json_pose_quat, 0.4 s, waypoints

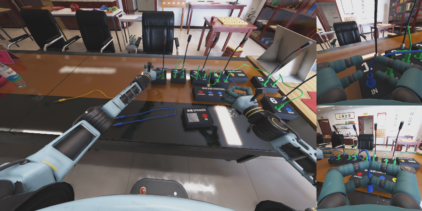R 540 -313 174, 97 22 -3, 22 -98 0, 0, tips 19 -5 109, 19 7 108, -19 8 109, -19 -8 109. L 805 69 100, 94 -32 -13, -34 -94 -11, 23, tips 19 20 109, 19 -20 109, -19 -20 109, -19 20 109. Base. Head 4 50. Camera 130 4 510, 64 5 -77, 7 -100 0
{"right": {"position": [0.540, -0.313, 0.174], "rotation": [0.078, -0.714, -0.080, -0.691], "gripper": 0.000, "thumb": [0.019, -0.005, 0.109], "index": [0.019, 0.007, 0.108], "middle": [-0.019, 0.008, 0.109], "ring": [-0.019, -0.008, 0.109]}, "left": {"position": [0.805, 0.069, 0.100], "rotation": [0.073, 0.734, -0.163, 0.656], "gripper": 0.023, "thumb": [0.019, 0.020, 0.109], "index": [0.019, -0.020, 0.109], "middle": [-0.019, -0.020, 0.109], "ring": [-0.019, 0.020, 0.109]}, "base": [0.000, 0.000, 0.000], "head": [0.070, 0.873]}

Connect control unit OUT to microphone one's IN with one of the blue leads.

{"right": {"position": [0.611, -0.305, 0.160], "thumb": [0.019, -0.001, 0.106], "index": [0.019, 0.001, 0.105], "middle": [-0.019, 0.001, 0.104], "ring": [-0.019, -0.001, 0.104]}, "left": {"position": [0.713, 0.101, 0.115], "rotation": [0.070, 0.731, -0.163, 0.659], "thumb": [0.019, 0.019, 0.108]}, "head": [0.073, 0.873]}
